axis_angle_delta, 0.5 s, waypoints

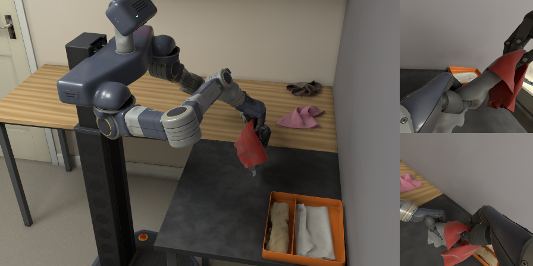R 468 56 300, -1 21 -98, 96 29 5, 0, tips 15 40 125, 22 52 126, 5 50 126, -12 47 122, -28 49 110. L 472 102 172, -7 -87 -49, -99 10 -3, 0, tips 13 -39 125, 20 -50 126, 5 -49 126, -12 -47 122, -28 -49 109. Base. Camera 689 -1295 1129, -25 81 -54, 96 29 -1

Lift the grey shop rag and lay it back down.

right position: -0.1 -1.2 -1.3; rotation: -0.19 -0.05 0.98 4.9; thumb: 0.3 2.7 -1.1; index: -0.2 -1.7 -0.6; middle: 0.0 -0.7 -0.4; ring: 0.0 0.0 0.0; little: 0.0 0.0 0.0
left position: -0.1 2.8 0.4; rotation: 0.88 -0.18 -0.45 14.2; thumb: 0.5 -2.9 -1.4; index: -0.1 1.8 -0.8; middle: 0.0 0.8 -0.4; ring: 0.0 0.0 0.0; little: 0.0 0.0 0.0
base: 0.0 0.0 0.0
